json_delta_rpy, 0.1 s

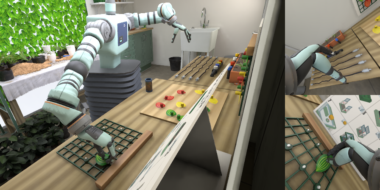R 284 -781 29, 0 -1 -100, 99 -14 1, 4, tips 13 30 104, 20 46 105, 5 48 104. L 467 -2 224, 0 0 -100, -100 0 0, 81, tips 13 10 103, 18 -89 104, 3 -90 105. Camera 500 -1109 412, -24 86 -45, 97 23 -7

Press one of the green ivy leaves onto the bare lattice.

{"right": {"position": {"x": -0.6, "y": 0.7, "z": -0.9}, "grip": 0.00}}
